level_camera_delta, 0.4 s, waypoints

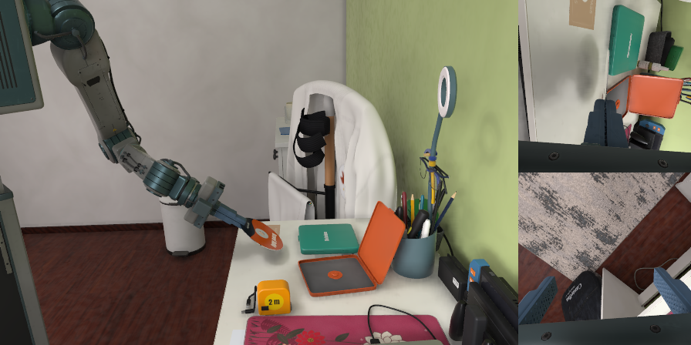R -352 323 221, 0 100 0, 74 0 67, 110. L -70 423 939, 83 56 -4, 56 -83 -2, 0. Camera 515, -2 31 95, 100 6 0

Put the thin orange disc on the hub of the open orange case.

R501500500 L625496420501505500499
